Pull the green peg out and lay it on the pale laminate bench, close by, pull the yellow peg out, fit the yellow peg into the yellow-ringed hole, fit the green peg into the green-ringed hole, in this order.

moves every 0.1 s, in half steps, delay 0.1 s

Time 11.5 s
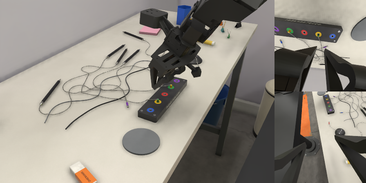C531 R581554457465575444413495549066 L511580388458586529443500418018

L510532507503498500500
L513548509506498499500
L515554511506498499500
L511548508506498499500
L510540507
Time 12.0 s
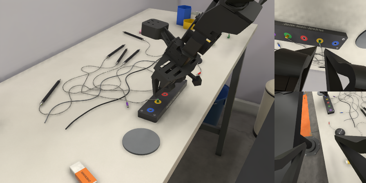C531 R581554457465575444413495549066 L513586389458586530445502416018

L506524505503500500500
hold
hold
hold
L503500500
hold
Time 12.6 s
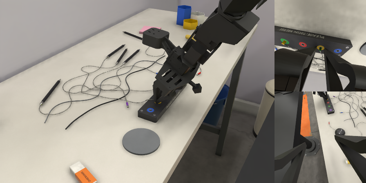C531 R581554457465575444413495549066 L513592390458586530446504416018

L503500500502502501482
hold
hold
hold
L500496500
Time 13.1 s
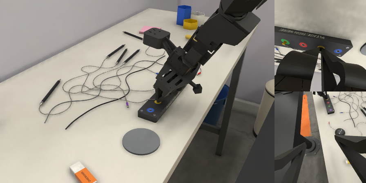C531 R581554457465575444413495549066 L514592390458585531446504416004

L500480507502498501500
L498464513503498502500
L498458516505496504500
L498456516504496505500
L498454516504496505500
L499454514501496506500
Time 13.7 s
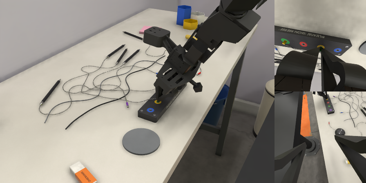C531 R581554457465575444413495549066 L514591390457586529447502415004

L499454514501496506500
L501454513499494504500
L501452513499494504500
L501454513499494504500
L502458514
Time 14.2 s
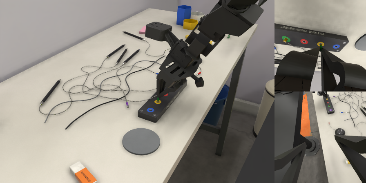C531 R581554457465575444413495549066 L514588389454586523450496414004

hold
hold
L499468514
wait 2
L493456517510492493500
L486450519511484485500
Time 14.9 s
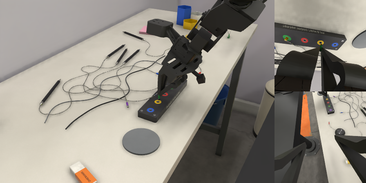C531 R581554457465575444413495549066 L514587389453586520451493413004

L472456524509474477500
L463466530507468470500
L456476540505464466500
L453488545504462464500
L452492549504462464500
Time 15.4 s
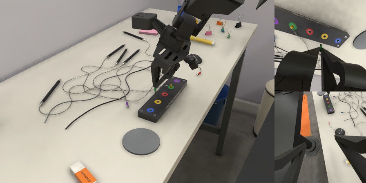C531 R581554457465575444413495549066 L510583392464592515464501407004

L452492552507462463500
L458494551507462463500
L465498551505462462500
L475502548505462462500
L484504545505462462500
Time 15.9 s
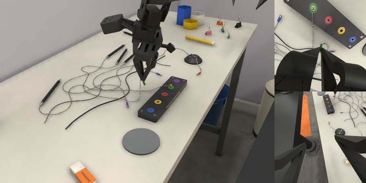C531 R581554457465575444413495549066 L502584401485598510490508401004

L494506543507462463500
L501508540506462465500
L510508537506462465500
L519508536507464463500
L525506533507464463500
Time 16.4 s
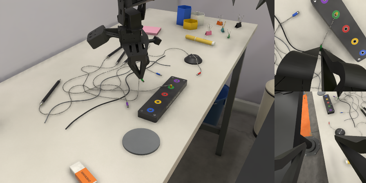C531 R581554457465575444413495549066 L502587407505599510515509401004

L531504532507464463500
L532502528506466465500
L532500528506468467500
L532502523506476475500
L535502520503482482500
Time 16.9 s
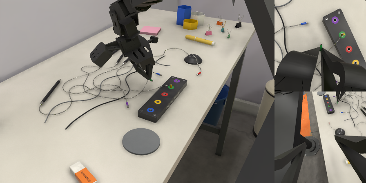C531 R581554457465575444413495549066 L508592412528595516541503409004

L527502514
hold
hold
L506494505
hold
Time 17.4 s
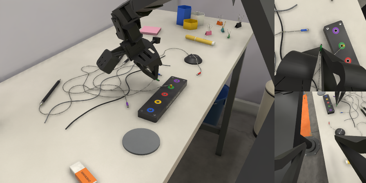C531 R581554457465575444413495549066 L513593414534592518548500412004

hold
L501500506500500500500
L499508509497498500500
L493516507
L488518506
L486512505
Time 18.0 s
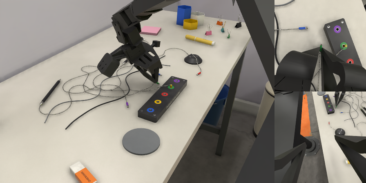C531 R581554457465575444413495549066 L513596414534592517549498413004

hold
hold
hold
hold
L496484509505500504512
L495472511506500502500
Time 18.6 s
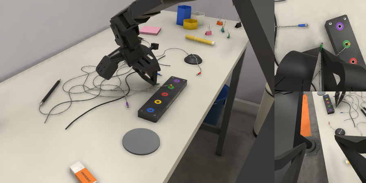C531 R581554457465575444413495549066 L512597413534592516549497413004

L496468509
L496468509506500502500
hold
hold
hold
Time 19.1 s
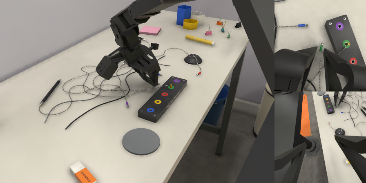C531 R581554457465575444413495549066 L512597413534592516548497413016

hold
L495464511506500505503
L497442510509506511500
L500418510510514520500
L503400510511522530500
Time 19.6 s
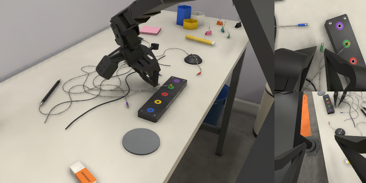C531 R581554457465575444413495549066 L512597413533593516548498412019

L507394507513528537500
L512400504512532541500
L516410499511534543500
L517418497511534543500
L520424497511534543500
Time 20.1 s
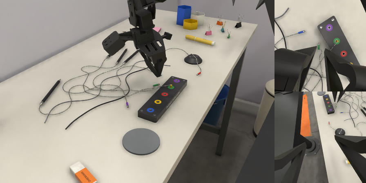C531 R581554457465575444413495549066 L514588412515598512530507405019

L521430495511534543500
L522436494511534543500
L524442495511534543500
L522448496511534543500
L521454498511534543500
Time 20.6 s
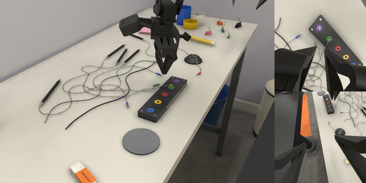C531 R581554457465575444413495549066 L518583409492599512505512401019

L518458498511534543500
L517464500512534541500
L515466503511534540500
L514472505511534540500
L513478507511534540500
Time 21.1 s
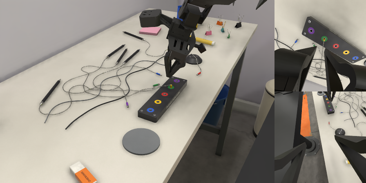C531 R581554457465575444413495549066 L521584408472594516482512402019

L512496504506532536500
L510512503502530531500
L508522503501522523500
L508528503501514513500
L506526502
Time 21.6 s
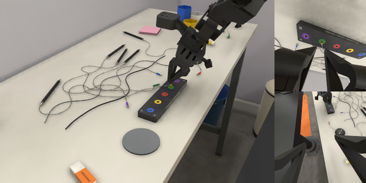C531 R581554457465575444413495549066 L523588407455586524461505408019

hold
L502504501
hold
hold
hold
L500496503502502501481
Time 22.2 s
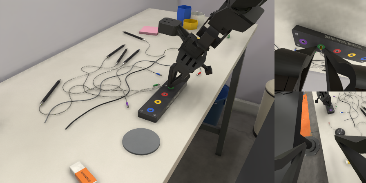C531 R581554457465575444413495549066 L523591407454585525459505409019

hold
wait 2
L500492503
L500474510504500501500
L501454516509498501500
L500448517
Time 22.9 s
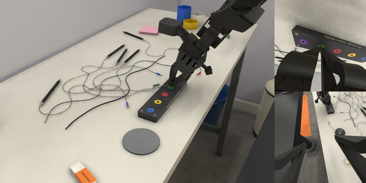C531 R581554457465575444413495549066 L523591407454585525459504409004

L500444517508498503500
L500442517508498503500
L502442518505498504500
L502440518505498504500
L503442517505498504500
